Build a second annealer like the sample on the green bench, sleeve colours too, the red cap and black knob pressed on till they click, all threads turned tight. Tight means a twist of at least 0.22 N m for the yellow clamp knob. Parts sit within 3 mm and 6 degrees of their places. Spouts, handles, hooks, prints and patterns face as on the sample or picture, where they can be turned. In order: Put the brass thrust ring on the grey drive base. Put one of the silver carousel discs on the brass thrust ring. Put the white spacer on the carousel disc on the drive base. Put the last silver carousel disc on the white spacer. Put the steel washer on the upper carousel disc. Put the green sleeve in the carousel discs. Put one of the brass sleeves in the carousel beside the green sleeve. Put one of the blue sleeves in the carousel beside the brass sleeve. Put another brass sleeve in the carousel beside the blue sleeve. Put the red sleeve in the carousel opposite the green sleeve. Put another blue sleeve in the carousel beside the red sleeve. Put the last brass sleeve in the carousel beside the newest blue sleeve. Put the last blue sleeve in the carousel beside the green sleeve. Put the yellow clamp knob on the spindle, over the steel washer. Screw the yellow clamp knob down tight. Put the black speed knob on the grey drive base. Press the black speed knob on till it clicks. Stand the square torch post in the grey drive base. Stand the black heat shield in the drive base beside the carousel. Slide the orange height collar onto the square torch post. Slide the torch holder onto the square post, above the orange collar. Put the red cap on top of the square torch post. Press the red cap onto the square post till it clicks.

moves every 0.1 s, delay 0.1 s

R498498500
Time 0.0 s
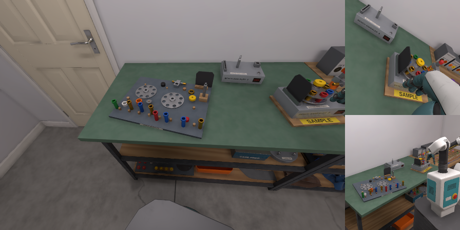C548 R604564306500600500536500593096t515488623i521606624m504606625r487607622l472604602e587481210 E521542

R498496499
R498491499e503496497
R499484498501500500500e504489495
R499475497501500499500e503481494
R498465496502500499500e497475491
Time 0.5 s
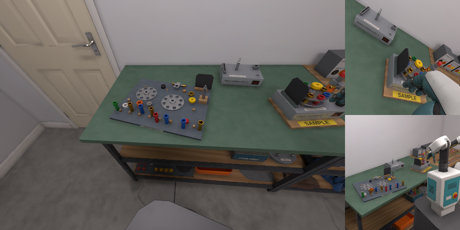C548 R604564307500600501536499593096t515488623i521606624m504606625r487607622l472604602e586481210 E521542

R496457495503500499500e493472487
R496456494503500499500e494472485
R496460495502500499500e498474487
R497462495502500499500e500475488
R497464496502500499500e500475489
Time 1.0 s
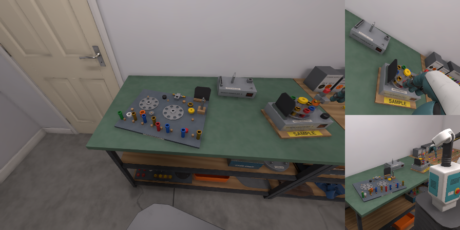C545 R606559310502600505536494593096t515488623i521606624m504606625r487607622l472604602e585482210 E521542

R497464496502500499500e500476489
R497466496e500476491
R497466497501500499500e501476491
R497465497501500499500e501475491
R497465497501500499500e501475491
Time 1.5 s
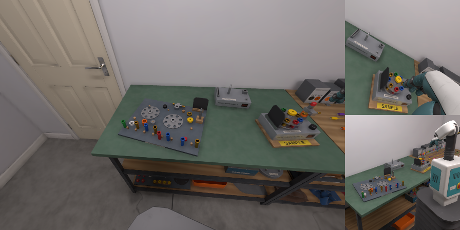C543 R607556312503600508536491593096t515488623i521606624m504606625r487607622l472604602e585482210 E521542

R497466497501500500500e501476492
R498467498501500500500e502476493
R498471499e503476495
R498477499e509481496
R498486500e509490496
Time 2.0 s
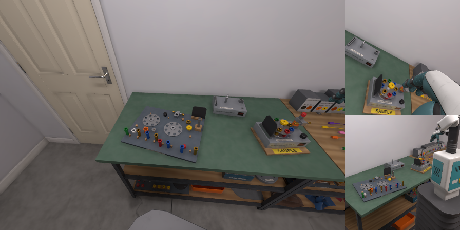C542 R607554313503599510536489593096t515488623i521606624m504606625r487607622l472604602e585482210 E521542

hold
hold
hold
hold
hold
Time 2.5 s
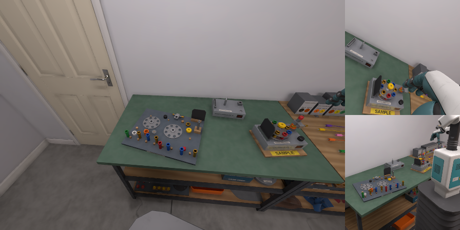C542 R607556313503599510536489593096t515488623i521606624m504606625r487607622l472604602e587482210 E521542

hold
E486499
E459496
E424493
E393491
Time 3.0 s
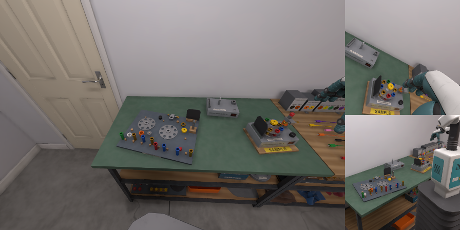C541 R600556322503599510529489595096t515488623i521606624m504606625r487607622l472604602e588482217 E516541

E376489
E376490
E396491
E430494
hold
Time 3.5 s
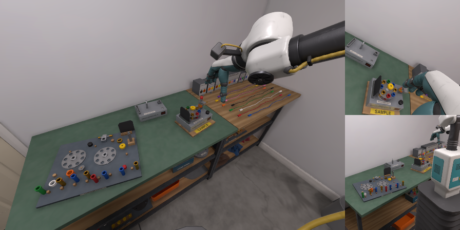C539 R533557362496599510471489595096t515488623i521606624m504606625r487607622l472604602e580483267 E483538

hold
hold
hold
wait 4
Ri501500500m501500500r500484501l500495502
Ri502500500r500456492l502471507
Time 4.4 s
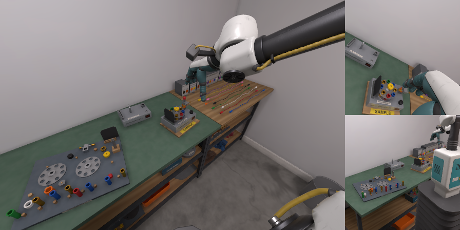C538 R521557364495599510463489592096t515488623i521606624m504606625r487607622l472604602e577483274 E478538

Ri502500500m502500500r502438465l506442491
Rr503453448l507442463
Rl505468455
Rr501497481l501493468
Rr500500495l500500490
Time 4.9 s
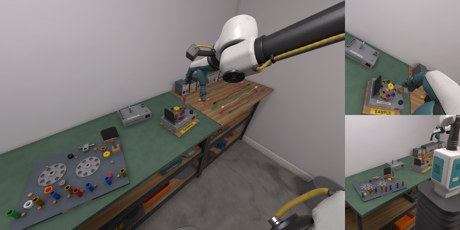C538 R521557364495599510463489592096t515488623i523606624m506606625r490539574l479537573e577483274 E478538

Rr500501495l500501495
Rr500500498l501500498 B500499504
Rr500500498 B501497511
Rr500500499l500500499 B501495521
B502492531
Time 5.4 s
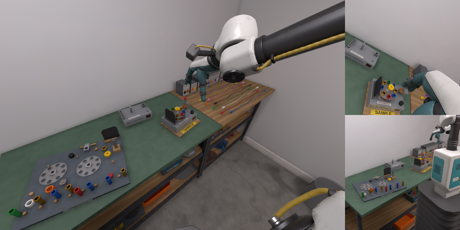C538 R521557364496599510463489592096t515488623i523606624m506606625r490540567l479538560e577483275 E478538

R499499501500500500500 B502490541
B503488550
B503486558
B504484565
B505483571
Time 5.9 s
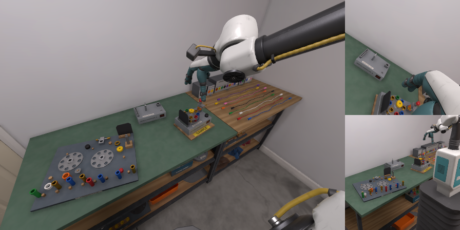C538 R521556364495599510463489592096t515488623i523606624m506606625r490540566l479539560e577483275 E478538

B505482576
B505480582
B505480584
B506480585
B506479587
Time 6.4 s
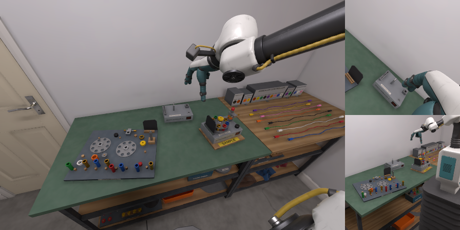C538 R521557364496599510463489592096t515488623i523606624m506606625r490540566l479539560e576483277 E478538

B506479586
B506480584
B506481580
B505482576
B504483570
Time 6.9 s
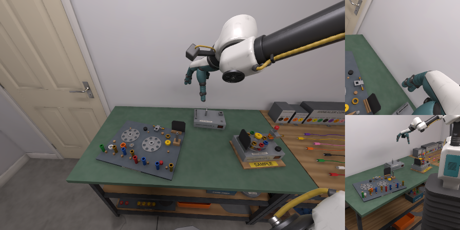C538 R521557364495599510463489592096t515488623i523606624m506606625r490540566l479539560e576483274 E478538

B504484565
B503486557
B503488550
B502491540
B502493530
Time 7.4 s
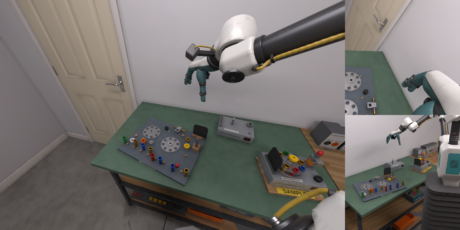C538 R521557364496599510463489592096t515488623i523606624m506606625r490540566l479539560e576483274 E478538

B501495520
B501497510
hold
hold
hold
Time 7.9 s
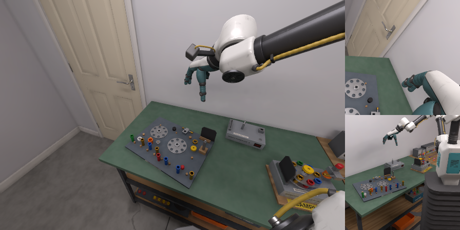C538 R521557364496599510463489592096t515488623i523606624m506606625r490540566l479539560e576483274 E478538

hold
hold
hold
hold
R499498500
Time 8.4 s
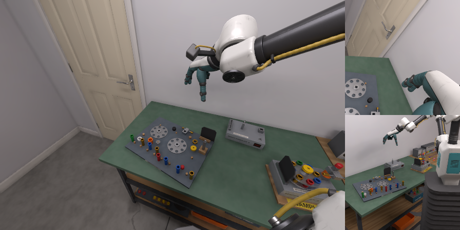C538 R521557364495599510463489592096t515488623i523606624m506606625r490540566l479539560e577483274 E478538

R501497501
R503495502501500501500
R505494503502501501500
R506493504502501501500
R508493505502502501500
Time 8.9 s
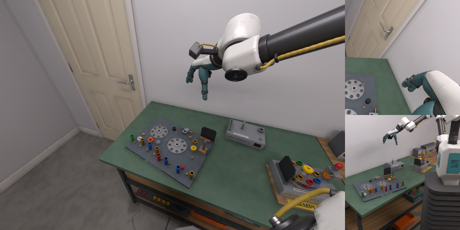C538 R523555365494599511464487592096t515488623i523606624m506606625r490540566l479539560e579485274 E478538

R509492506503502502500
R511491507503502502500
R513491508504502502500
R515490509504502502500
R517491510504503503500
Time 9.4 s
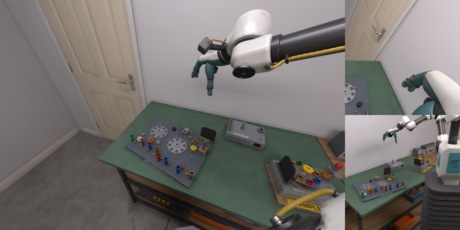C538 R528552369492598516467482593096t515488623i523606624m506606625r490540566l479539560e588491275 E478538

R519491511504503503500
R519492511504504504500
R520492512504504504500
R522494513504505504500
R523496513504505504500
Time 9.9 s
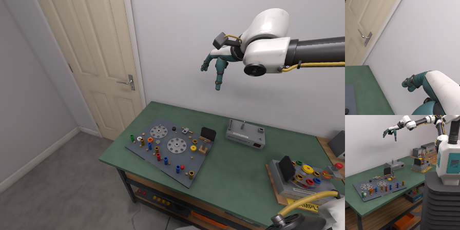C538 R538548375487596523474474593096t515488623i523606624m506606625r490540566l479539560e600505277 E478538

R523498513504506504500
R523500514503507504500
R523502514503507505500
R521505514502507505500
R520507514502507506500
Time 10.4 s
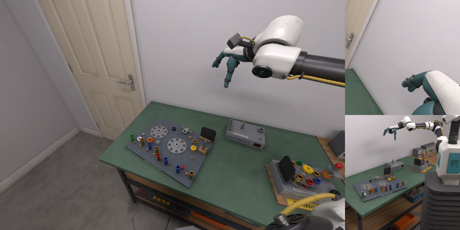C538 R549549381482594530486467593096t515488623i523606624m506606625r490540566l479539560e610525280 E478538

R519510514501508505500
R516513514501508506500
R513516514500508506500
R510518514499507506500e490559519
R507520514497507506500e487554519
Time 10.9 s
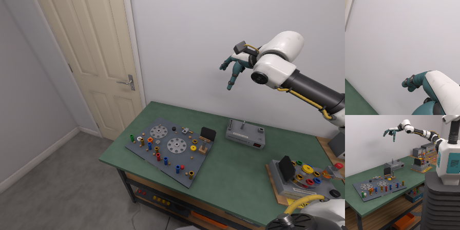C538 R558555388477591534501466594096t515488623i523606624m506606625r490540566l479539560e612551287 E478538

R502522513497507506500e481551519
R498524512496507507500e477549520
R493525511495506506500e474548519
R490525510494505506500e470543519
R486524509494505505500
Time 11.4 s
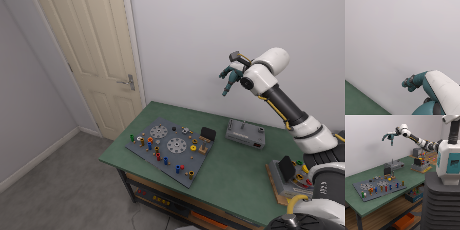C538 R558567393470590530514473595096t515488623i523606624m506606625r490540566l479539560e603576297 E478538

R484526507494504503500
R481527506494503502500
R481526504495503500500
R480526503495502498500
R481526501495501495500
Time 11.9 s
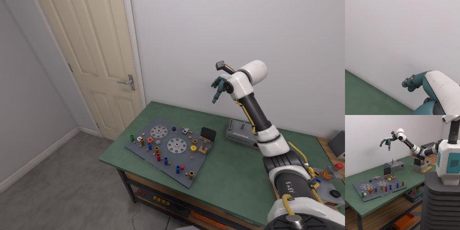C538 R551580397468592524521482596096t515488623i523606624m506606625r490540566l479539560e585593305 E478538

R481526499494500493500
R482525497494500492500
R483524495494499491500
R484524493495499490500
R485521492495499490500
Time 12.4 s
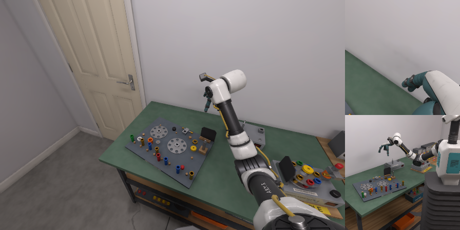C538 R543593396478597515519490598096t515488623i523606624m506606625r490540566l479539560e566604309 E478538

R486519491495498491500
R486516490495498491500
R487514490495498492500
R488512490495498493500
R490510491496498494500
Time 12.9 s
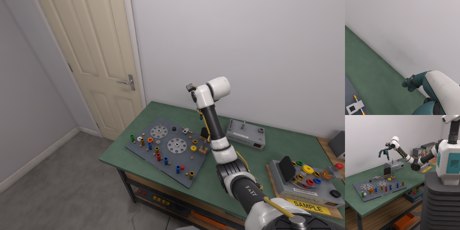C538 R537602392492599506515495599096t515488623i523606624m506606625r490540566l479539560e552610308 E478538

R491508491496499495500
R492506492497499496500
R494504493497499497500
R496502495
R497500497499500498500
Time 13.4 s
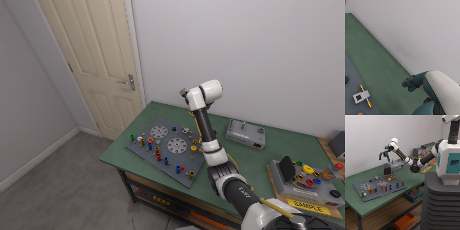C538 R534606388499600500513500599096t515488623i523606624m506606625r490540566l479539560e544612307 E478538

R498499498500500499500
hold
hold
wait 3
R499497498
R499496497
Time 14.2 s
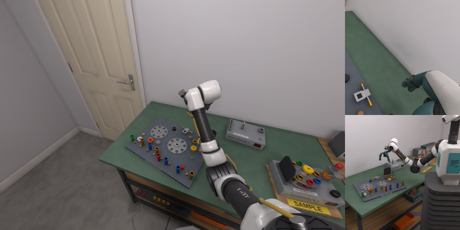C538 R534607388500600500513500599096t515488623i523606624m506606625r490540566l479539560e543613307 E478538

hold
R499497498
hold
hold
R499503499t500510501i500486501m500489500
R500510498t500512501i500485501m500488500
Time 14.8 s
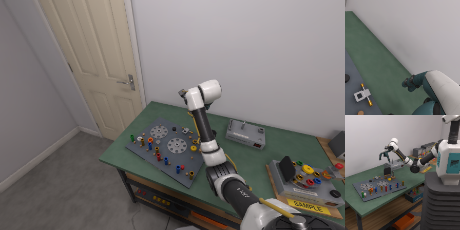C538 R534606388500600500513500599096t515488623i523605624m506606625r490540566l479539560e542613307 E478538

R500522498t500514501i501487500m500488500
R501531498t500512500i501489500m500488500
R501542498t500512500i500488500m500488500
R501548498t500512500i500488500m500488500
R500552498t500511500i500495500m500488500
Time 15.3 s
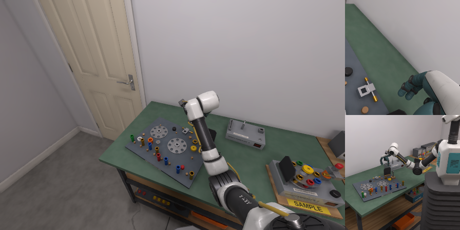C538 R534620388500600500512500599059t515509624i524581625m506585625r490540566l479539560e545617302 E478538

R501551498t500509500i500495500m500495500
R501547497t500502500m500495500
R501541497t500503500i500497500
R500528498t500506499i500496499m500495499r500501499
R500518499t500502500i500499500m500499500r500501500
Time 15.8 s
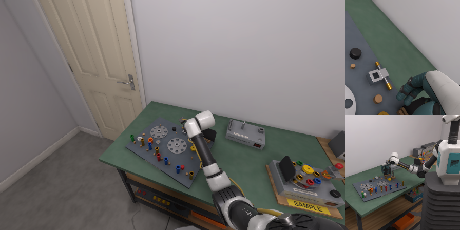C538 R535641387500600500513500599042t515518625i524574625m506575625r490540566l479539560e547624291 E478538

R499507499
hold
hold
hold
R500504499
R500511499
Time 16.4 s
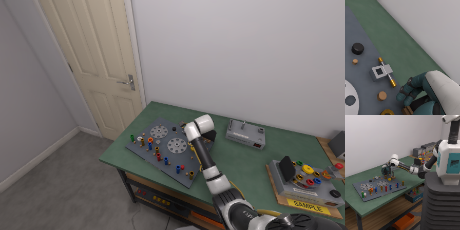C538 R535647387500600500513500599039t515520624i524574625m506574625r490541566l479539560e547626289 E478538

R500519499
R499521499
R499520499
R499516498
R500509498
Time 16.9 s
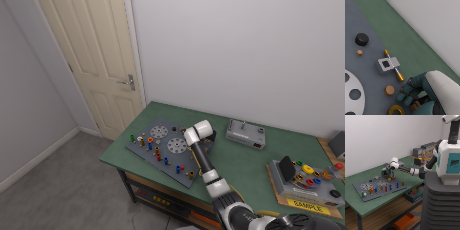C538 R535656387500600500512500599039t515520624i524574625m506574625r490541566l479539560e547627287 E478538

hold
hold
R500500499
R500499499t500504500i500495500m500495500
hold
R500499499t500505500i500494500m500495500
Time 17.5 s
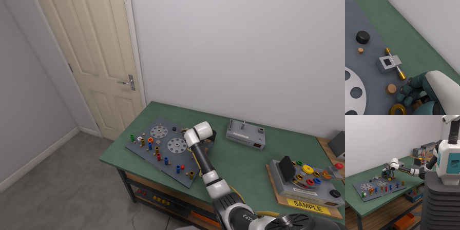C538 R535657387500600500513500599036t515521625i524571626m506572625r490541566l479539560e547627286 E478538

Rt500505500i500494500m500495500
Rt500505500i500494500m500495500
Rt500506500i500494500m500495500
Rt500502500i500499500m500495500
Rt500504499i500498499m500499499
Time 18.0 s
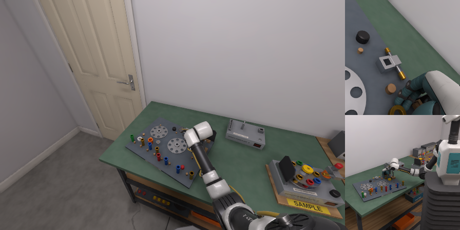C538 R535657387500600500513500599028t515523625i524565626m506565626r490541566l479539560e547627287 E478538

Rt500510498i499495499m500498499r500500499
Rt501516496i499493498m500496498r500500497l501500497
Rt501519495i499492497m500494497
Rm500493497r500500497
R499497499i498491498r500500497l501501497
